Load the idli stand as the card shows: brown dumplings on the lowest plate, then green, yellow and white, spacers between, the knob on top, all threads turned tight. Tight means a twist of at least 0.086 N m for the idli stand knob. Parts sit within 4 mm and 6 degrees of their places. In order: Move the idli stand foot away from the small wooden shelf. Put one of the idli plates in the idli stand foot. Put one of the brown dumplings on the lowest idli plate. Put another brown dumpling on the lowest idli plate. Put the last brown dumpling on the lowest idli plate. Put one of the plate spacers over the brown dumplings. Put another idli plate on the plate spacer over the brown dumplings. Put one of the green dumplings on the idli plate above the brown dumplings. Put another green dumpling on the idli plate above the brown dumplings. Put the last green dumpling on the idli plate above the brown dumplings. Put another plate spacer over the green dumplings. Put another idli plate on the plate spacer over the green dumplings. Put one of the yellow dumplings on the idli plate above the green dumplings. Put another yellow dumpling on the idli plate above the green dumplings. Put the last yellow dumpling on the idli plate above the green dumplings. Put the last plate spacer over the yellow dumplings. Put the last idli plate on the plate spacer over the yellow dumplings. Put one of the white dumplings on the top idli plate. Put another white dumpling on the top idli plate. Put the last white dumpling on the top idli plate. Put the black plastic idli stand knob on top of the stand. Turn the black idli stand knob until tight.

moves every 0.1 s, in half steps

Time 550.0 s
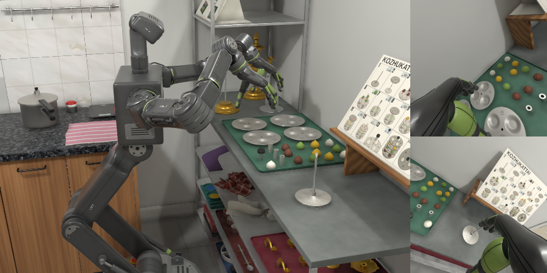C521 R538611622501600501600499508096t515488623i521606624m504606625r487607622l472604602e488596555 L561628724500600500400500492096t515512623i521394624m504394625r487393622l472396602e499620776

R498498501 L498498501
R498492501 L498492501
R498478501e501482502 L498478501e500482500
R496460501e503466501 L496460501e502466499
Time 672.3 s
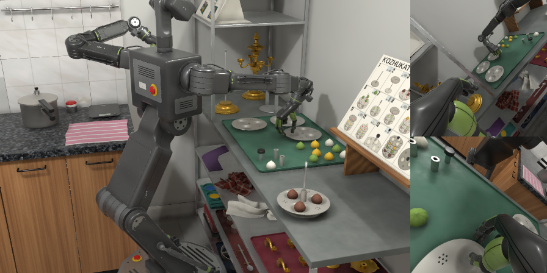C521 R590683745517598503403518484026t515527625i523567626m507568625r490540566l479539559e568613690 L445615802516599499402516508096t515512623i521394624m504394625r487393622l472396602e351589770

R499508498
R499508498
R499508498
R499508498
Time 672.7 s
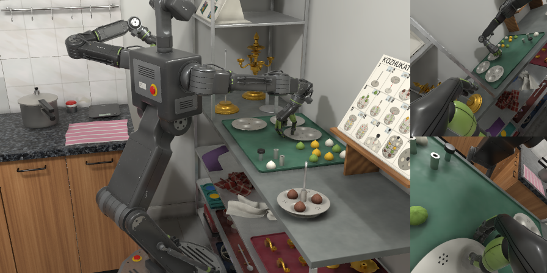C521 R590686745517598503403518484026t515527625i523567626m507568625r490540566l479539559e568614691 L445615802516599499402516508096t515512623i521394624m504394625r487393622l472396602e351589770

R499506496
R499506496
R501508497
R499498498
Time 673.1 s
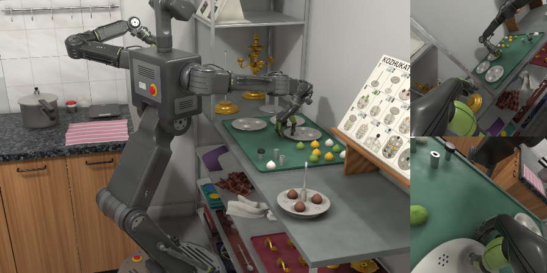C521 R590686745517598503403517484026t515527625i523567625m507568625r490540566l479539559e567615692 L444615802516599499402516508096t515512623i521394624m504394625r487393622l472396602e351589770

hold
hold
hold
hold
hold
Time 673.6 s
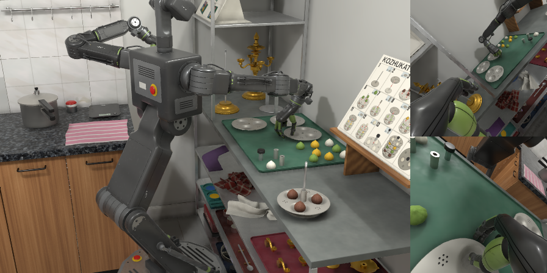C521 R590686745517598503403517484026t515527625i523567626m507568625r490540566l479539559e567615691 L445615802516599499402516508096t515512623i521394624m504394625r487393622l472396602e351589770

R500496496502500484500
R499494496505500468500
R496494495507500463500
R494494496509500462500
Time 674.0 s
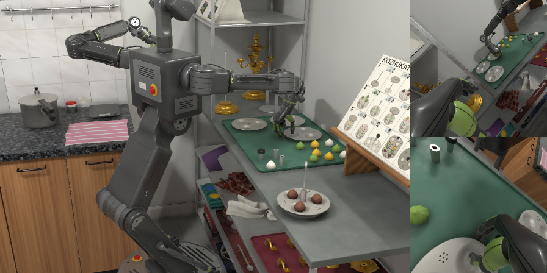C521 R590685745535594506408535485026t515527625i523568626m507567625r490540566l479539559e571610684 L445615802516599499402516508096t515512623i521394624m504394625r487393622l472396602e351589770

R492492497509500462500i501499500
R492490497508500460500i500499500e508464477
R492488497506500461500
R492488497507500463500
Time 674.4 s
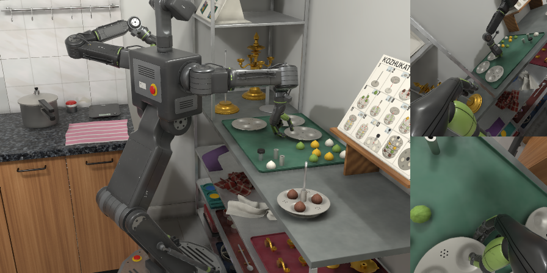C521 R590683745561579510422562488026t515527625i524567626m507568625r490540566l479539559e573603678 L445615802516599499402516508096t515512623i521394624m504394625r487393622l472396602e351589770

R495488498507500463500
R497486497506500461500
R497488497506498461500
R497490499507498463500
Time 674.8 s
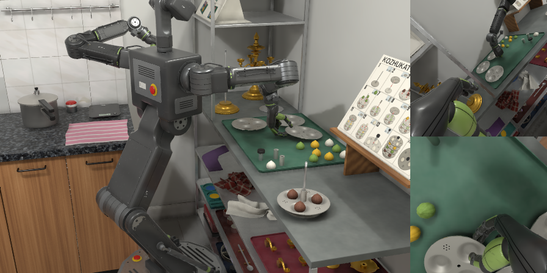C521 R589680745582555514446583491026t515527625i524567626m507568625r490540566l479539559e573600678 L445615802516599499402516508096t515512623i521394624m504394625r487393622l472396602e351589770

R504492499506500476500
R508496499503502490500
hold
hold
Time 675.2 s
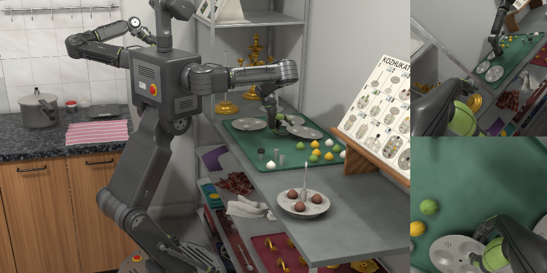C521 R590679745586548515452588493026t515527625i524567626m507568625r490540566l479539559e572599679 L444615802516599499402516508096t515512623i521394624m504394625r487393622l472396602e351589770

hold
Ri500500499
R501498497498500501500t500505500i500494500m500495500
R510502498495498510500i500495500
R520504501493498522500t500505500m500495500
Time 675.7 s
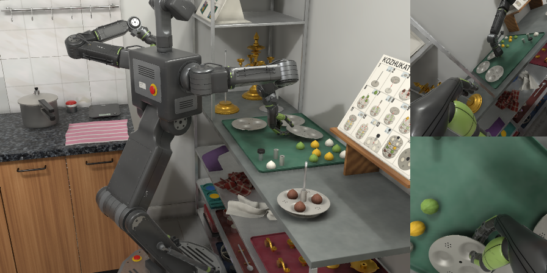C521 R592680745584553514448585491018t515531625i524563626m507564625r490540566l479539559e572600679 L444615802516599499402516508096t515512623i521394624m504394625r487393622l472396602e351589770

R519508499494500530500t500502499m500499499
R515508499496500529500t500509497i499495498m499496498r500500498l500500499
R508504499498500518500t501516494i499492497m499493497r500500497l501500497
Rt502520492i499490496m499491496r500500497
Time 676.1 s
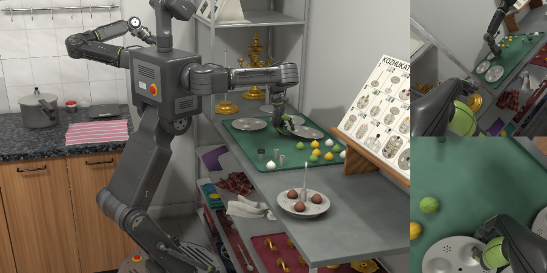C521 R594682745574566513435575489006t516539622i523559624m506560624r490540564l479539558e573601678 L445615802516599499402516508096t515512623i521394624m504394625r487393622l472396602e351589770

Rt502516493i499492497m500492496r500500497l501501497
R499498496500500500500t502514494i499493497m500493497r500500497l500500498
Rt502513494r500500497l500500498
Rt502515494i498491497m499491497r500500497l500500498
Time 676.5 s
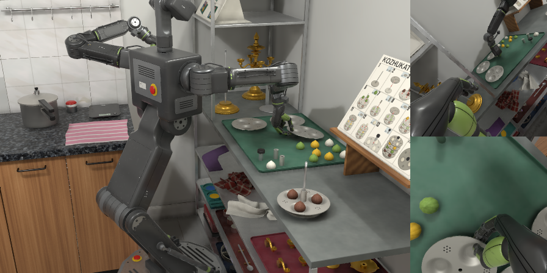C521 R594682745573567512434574488000t516545620i523556623m506558623r490540561l479540555e573602678 L445615802516599499402516508096t515512623i521394624m504394625r487393622l472396602e351589770

Ri498490497m499490496l500501498
R499496498t502515493r500501497l500501498
R495492498502500493500t503517492i499488496m500489495l500501498
R488488496504500483500m500489496l500501498
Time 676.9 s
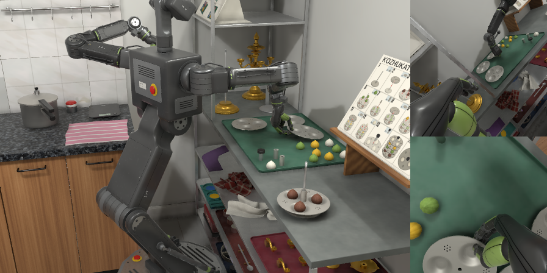C521 R593681745576564513437577489000t516544621i523555624m505557623r490541557l478541552e573601678 L445615802516599499402516508096t515512623i521394624m504394625r487393622l472396602e351589770

R480484493505500474500r499501499e499478503
R476476494506500470500t502519491
R474466495507500467500t503521490i497489496m500489495r499501499
R476464494507500467500
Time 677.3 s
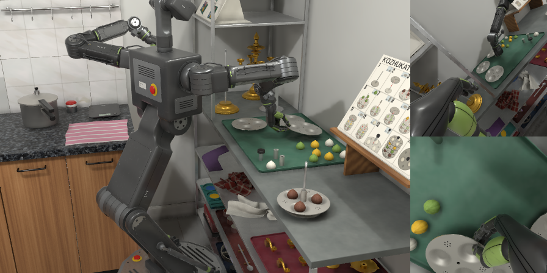C521 R589675744588546515455589492000t516543622i523555624m506556624r490542556l478542551e572597679 L445615802516599499402516508096t515512623i521394624m504394625r487393622l472396602e351589770

R481468495504500473500
R488474496503500480500
R495484498502500489500
R497494497
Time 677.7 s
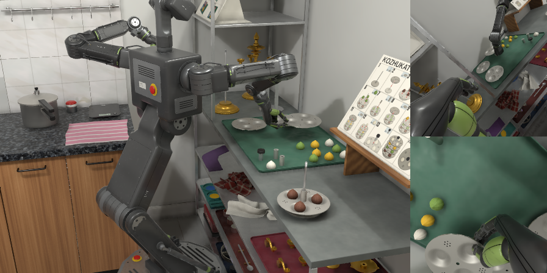C521 R587671744593534516466594494000t516543622i523555624m506556624r490542556l478542551e572595681 L444615802516599499402516508096t515512623i521394624m504394625r487393622l472396602e351589770

hold
hold
R485490495500506500500 L498488490500504500500
R468478495499510498500 L497478482499506498500
